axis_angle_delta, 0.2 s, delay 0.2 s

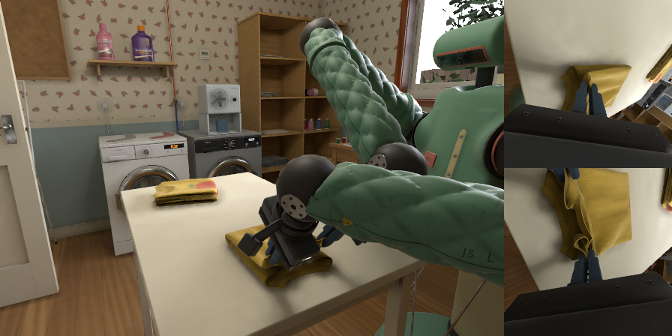R 580 263 58, 36 -47 -81, 34 -74 58, 4. L 696 313 57, 14 -58 -81, 33 -74 59, 6. Camera 767 789 343, -7 -97 -24, -100 8 -2

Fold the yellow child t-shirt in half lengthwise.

right position: 0.0 0.2 -0.9; rotation: -0.82 -0.42 -0.40 1.2; gripper: 0.0
left position: 0.0 0.2 -0.9; rotation: -0.94 -0.34 -0.01 0.8; gripper: 0.5
